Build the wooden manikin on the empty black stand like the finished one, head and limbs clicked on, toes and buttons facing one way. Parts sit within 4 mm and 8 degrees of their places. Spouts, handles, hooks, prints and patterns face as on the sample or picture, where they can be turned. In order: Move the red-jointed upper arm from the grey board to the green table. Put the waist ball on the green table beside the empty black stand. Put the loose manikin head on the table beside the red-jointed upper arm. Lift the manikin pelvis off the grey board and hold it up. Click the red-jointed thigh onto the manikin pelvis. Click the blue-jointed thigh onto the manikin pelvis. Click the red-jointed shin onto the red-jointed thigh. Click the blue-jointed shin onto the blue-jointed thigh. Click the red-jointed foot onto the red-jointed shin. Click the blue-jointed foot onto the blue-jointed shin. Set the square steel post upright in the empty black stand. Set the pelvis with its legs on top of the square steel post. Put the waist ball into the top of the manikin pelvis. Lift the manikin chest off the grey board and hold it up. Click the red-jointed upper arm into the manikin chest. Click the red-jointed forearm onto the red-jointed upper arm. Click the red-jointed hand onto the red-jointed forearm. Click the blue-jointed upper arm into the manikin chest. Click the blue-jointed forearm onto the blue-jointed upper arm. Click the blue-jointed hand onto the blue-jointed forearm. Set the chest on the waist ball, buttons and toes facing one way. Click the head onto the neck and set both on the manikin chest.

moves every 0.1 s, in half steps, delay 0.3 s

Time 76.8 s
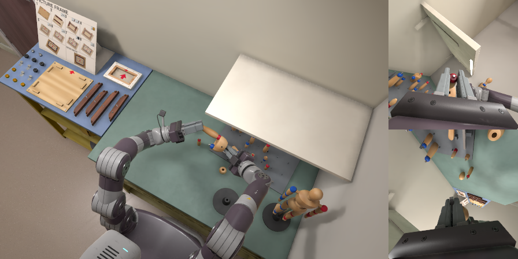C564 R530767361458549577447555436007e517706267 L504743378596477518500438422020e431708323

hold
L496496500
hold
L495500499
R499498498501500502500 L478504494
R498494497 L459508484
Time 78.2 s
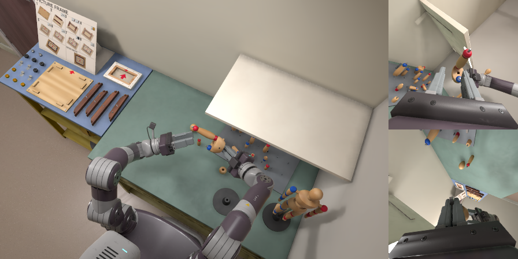C564 R525753356451542576452560436007e514703262 L496749364597484518506442419039e427705314

R450394464521466497500 L569554516506514538500
R449398463521466497500 L565554520508512537500
R452414465519468496500 L561556530510508538500
R460432475516472496500 L556556537512506537500
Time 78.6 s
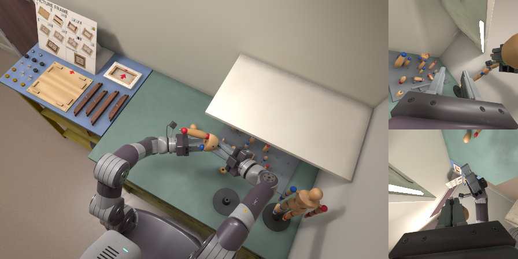C564 R516731351437531571464570438007e510701257 L512759364599508507510448415039e432706317

R472454488511478496500 L549556546512502537500
R484476500508486498500 L544554556515498535500
R492490502 L539550568520494535500
L534544575522490534500
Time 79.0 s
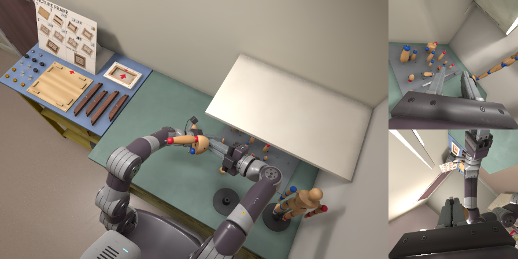C564 R506712344422524558482580442007e510700257 L527772371593536501517459411039e443711326

L525536585523486528500
L521530592527484524500
L515524591527484519500
L512516581525484516500
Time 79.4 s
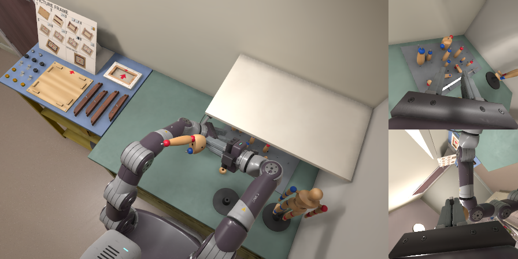C564 R505710344420523555485581444007e510700257 L535783385582557511529476407039e451717333

L510510561518488511500
L506506538512492505500
L502502520
hold
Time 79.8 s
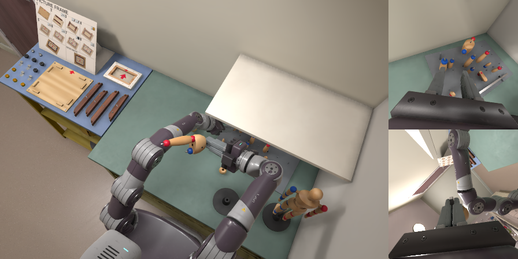C564 R505710344420523555485581444007e510700257 L538787401572563527539494408039e456722337

hold
hold
hold
L509508504
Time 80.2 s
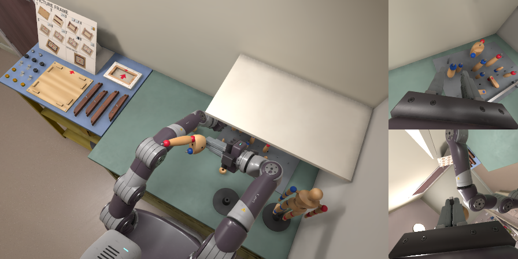C564 R505710344420523555485581444007e510700257 L539788407570564532542500409039e458724339

L521520509
R499498498 L530528513503500501500
L533528513
L530524513
L525520511
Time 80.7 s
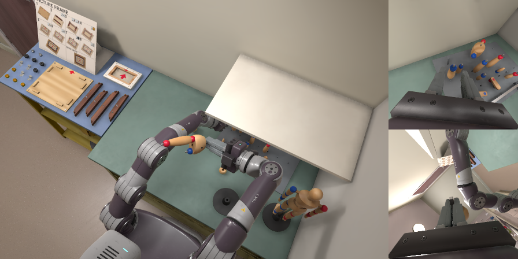C564 R505710344420523555485581444007e510700257 L542792408570564532542500409039e461729341

L518516508
L513510506
hold
hold
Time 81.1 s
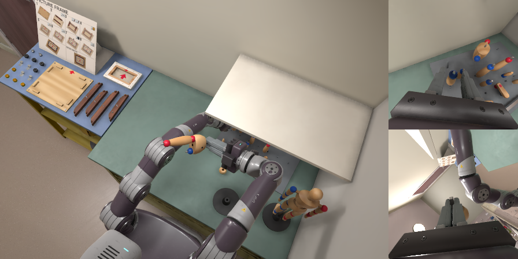C564 R505710344420523555485581444007e510700257 L548796411570564533542501409039e464734343

hold
hold
hold
L499498498500500500461
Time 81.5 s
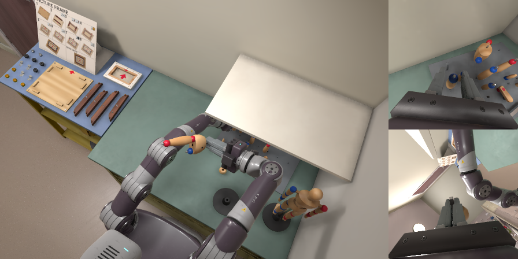C564 R505710344420523555485581444007e510700257 L550798412570563533542501409039e466736344

hold
hold
hold
L497492499
L497480499
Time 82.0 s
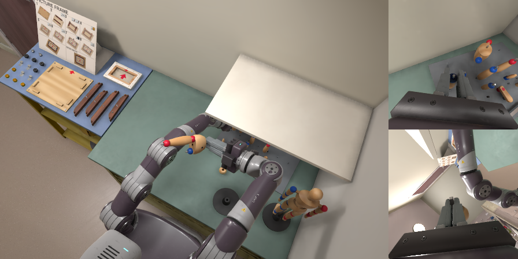C564 R505710344420523555485581444007e510700257 L550798412570564533542501409020e466736344

L497466499
L498458497
L499460498
L499466498
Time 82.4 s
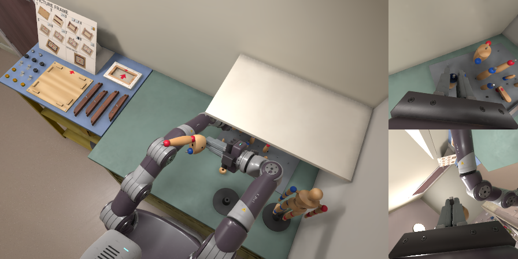C564 R505710344420523555485581444007e510700257 L550796412570563533542501409020e465736344

L497480499
L497488499
hold
hold
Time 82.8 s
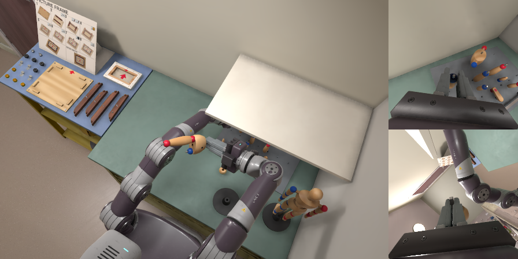C564 R505710344420523555485581444007e510700257 L550789411570564533542501409020e464733343

hold
L489482497495500499500
L475468496486502496500
L450460494476506495500
L430460490468508493500
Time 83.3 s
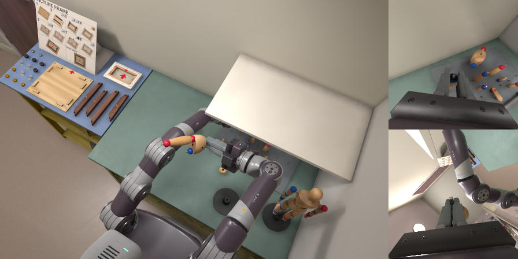C564 R505710344420523555485581444007e510700257 L549788412570563533542501409020e464733343

R497502499500506504500 L414458487465510488500
R501512502499512510500 L408456481463510484500
R508530514497520515500 L406450473466508480500
R514550529495528519500 L405444467467508479500
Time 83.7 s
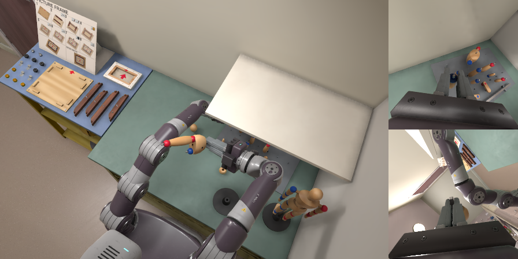C564 R505710344420523555485581444007e510700257 L541781411573565522539486409020e458729344

R518568536492532518500 L406442464472508475500
R519578537488532516500e498498501 L408440460474506471500
R523586535487532514500e505496509 L412438456478504469500
R525596532484532512500e507498512 L415436452482502469500
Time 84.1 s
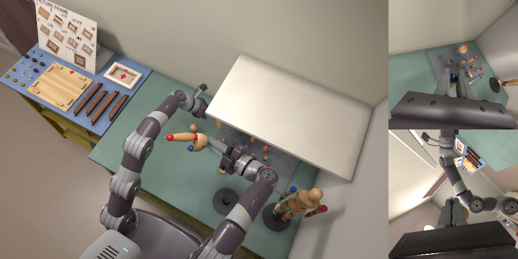C564 R507716348426517565469578445007e508701255 L522771406582557503531460413020e445722344

R524604526480530509500e508504514 L418436446486500467500
R521608520477528508500e508508518 L422434441488498463500
R519610512476528507500e509508520 L431438436492496463500
R517612509475526505500e511508524 L437442430496494461500
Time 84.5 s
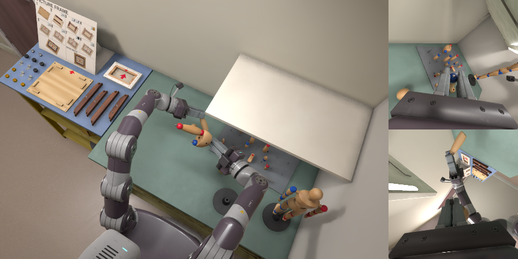C564 R511734355441516579449569448007e509700256 L503759398592538493518442420020e433713339

R515602505476522502500e513510527 L447452424501492462500
R510588506479516500500e512510530 L461462421505490465500
R507564505486510499500 L483474418510490469500
R506536506493506500500 L499488422514490476500
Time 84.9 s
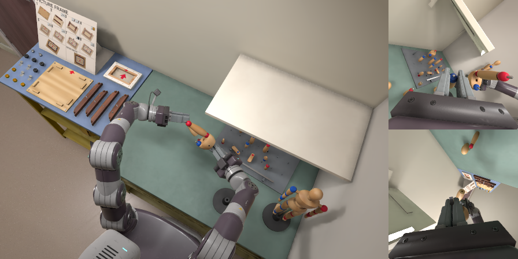C564 R515757359456528585436557448007e511702261 L488746385599512496505435424020e424706328

R502516503 L513500442513494486500
L515506466508498493500
R499498498500500500500 L510506485
L503502494
